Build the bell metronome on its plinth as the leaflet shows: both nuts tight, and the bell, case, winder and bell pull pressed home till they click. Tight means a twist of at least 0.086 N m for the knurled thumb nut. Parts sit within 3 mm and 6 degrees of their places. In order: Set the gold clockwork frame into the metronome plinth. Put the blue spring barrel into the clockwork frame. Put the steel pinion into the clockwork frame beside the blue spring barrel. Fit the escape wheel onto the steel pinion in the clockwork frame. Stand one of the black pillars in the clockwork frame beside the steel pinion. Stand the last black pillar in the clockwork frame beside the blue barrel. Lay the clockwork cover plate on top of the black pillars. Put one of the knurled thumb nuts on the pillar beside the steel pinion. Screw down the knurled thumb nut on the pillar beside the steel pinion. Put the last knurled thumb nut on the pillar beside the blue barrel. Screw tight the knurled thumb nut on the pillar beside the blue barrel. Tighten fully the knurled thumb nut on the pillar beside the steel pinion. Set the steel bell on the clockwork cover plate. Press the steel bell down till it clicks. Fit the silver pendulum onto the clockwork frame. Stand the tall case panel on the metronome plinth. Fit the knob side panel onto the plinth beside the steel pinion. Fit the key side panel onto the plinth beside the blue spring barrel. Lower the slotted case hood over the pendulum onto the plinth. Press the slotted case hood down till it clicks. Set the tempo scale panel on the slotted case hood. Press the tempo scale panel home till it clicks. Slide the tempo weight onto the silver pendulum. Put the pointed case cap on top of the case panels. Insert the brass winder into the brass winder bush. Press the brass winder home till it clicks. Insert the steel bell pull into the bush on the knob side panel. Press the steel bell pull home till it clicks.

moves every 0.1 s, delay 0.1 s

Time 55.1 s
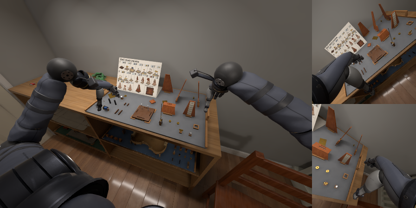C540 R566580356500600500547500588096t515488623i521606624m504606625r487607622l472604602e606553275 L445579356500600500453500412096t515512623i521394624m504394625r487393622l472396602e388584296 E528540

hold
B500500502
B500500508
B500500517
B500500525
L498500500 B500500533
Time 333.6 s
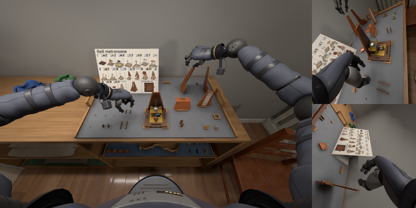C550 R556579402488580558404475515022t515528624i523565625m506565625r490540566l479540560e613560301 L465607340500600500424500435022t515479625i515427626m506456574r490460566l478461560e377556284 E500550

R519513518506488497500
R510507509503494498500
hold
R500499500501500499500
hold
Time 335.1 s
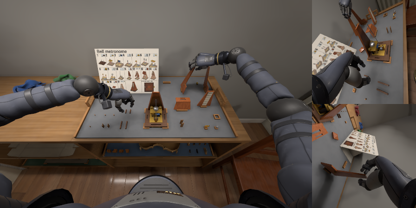C550 R562591408482577562403477499021t515529624i523565625m506564625r490540566l479540560e607566304 L465607340500600500424500435022t515479625i515427626m506456574r490460566l478461560e377556284 E500550

hold
Rt500505500i500497500m500495500
Rt500505500i500497500m500495500
Rt500505500i500497500m500495500
Rt500505500i500496501m500495500
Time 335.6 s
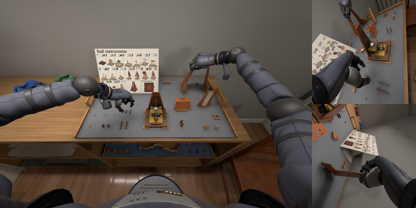C550 R562591408482577562403478499007t515536625i523561625m506557625r490540566l479540560e607566304 L465607340500600500424500435022t515479625i515427626m506456574r490460566l478461560e377556284 E500550

Rt500505500m500495500
Rt500500499i500495500m501500500
Rt500500499i500493499
Rm500501499
Rt501510497i499497498m499494497
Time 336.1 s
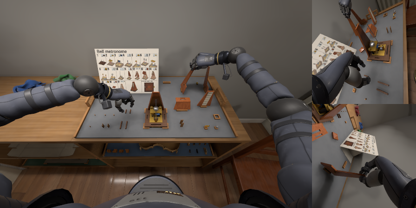C550 R562591408482577562403478499003t515537625i524554626m507556626r490540566l479540560e607566304 L465607340500600500424500435022t515479625i515427626m506456574r490460566l478461560e377556284 E500550

Rt503528488i498491495m499487493r500500498l500500498
Rt506541477i496483491m498481489r500500497
R500499500t506543474i496480490m498479488l501500497
R500496500r500500497
R500491500t506541475m497479487r500500497l501501498
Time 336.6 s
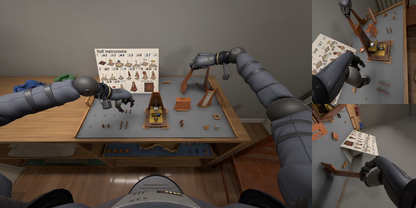C550 R562591408482577562403478499000t515541624i522554625m507554625r490540563l479540557e607566304 L465607340500600500424500435022t515479625i515427626m506456574r490460566l478461560e377556284 E500550

R500485500i497479490m498478487l501500498
R500482499r500500497l500500498
R500488499
Ri496479489r500501497l500500498
R500500500
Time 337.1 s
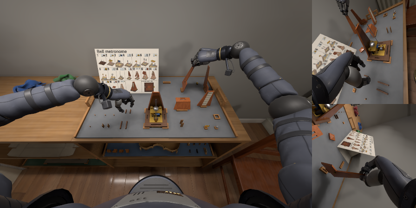C550 R562585408482576562403478499000t515541624i523555625m506554625r490540559l479540554e607564305 L465607340500600500424500435022t515479625i515427626m506456574r490460566l478461560e377556284 E500550

Rm498479486r500501498l500501498
R499500499
R491498494
R480497489r499501499l500501499
R468495483e509499493
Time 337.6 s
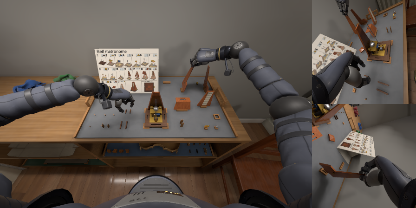C550 R560584406482577562403478499000t516541624i524554625m507554625r490541557l478541552e608564304 L465607340500600500424500435022t515479625i515427626m506456574r490460566l478461560e377556284 E500550

R459493478500499500500e508496495
R455493475500498500500m497478486r500501499
R454493474
R454493475500499500500
R455493476500499500500
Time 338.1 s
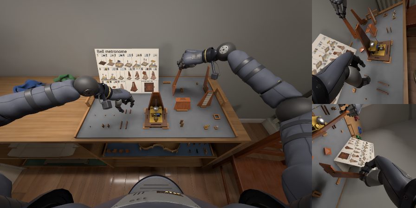C550 R535581393481577561402478498000t516541624i524554625m507554625r490542556l478542551e611563302 L465607340500600500424500435022t515479625i515427626m506456574r490460566l478461560e377556284 E500550

R454493475e495492506
R454493475500498500500e493489508
R454492475e489492510
R455493475e485494512
R455493475500499500500e484494512
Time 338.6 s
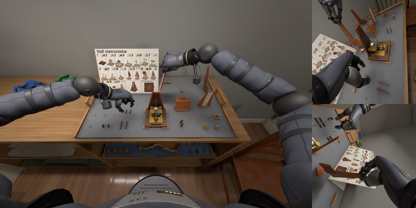C550 R513577381480577561402478496000t516541624i524554625m507554625r490542556l478542551e608559306 L465607340500600500424500435022t515479625i515427626m506456574r490460566l478461560e377556284 E500550

R457494475e483495512
R466498470500498500500e488498508
R477502465
R492508458501499500500
R503512453500499500500
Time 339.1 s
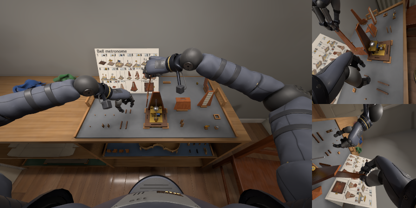C550 R495576364479576561403479493000t516541624i524554625m507554625r490542556l478542551e602558310 L465607340500600499424500435022t515479625i515427626m506456574r490460566l478461560e378556283 E500550

R508515453500498500500
R507516459
R504516474
R501515489
R500510498
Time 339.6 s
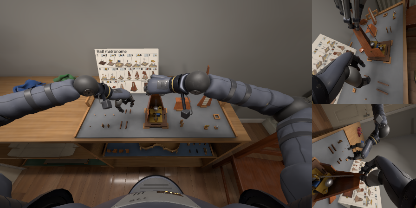C550 R498584345478576561403479491000t516541624i524554625m507554625r490542556l478542551e609564304 L465606340500600500424500435022t515479625i515427626m506456574r490460566l478461560e377556284 E500550

hold
hold
hold
hold
R500500500500502501500
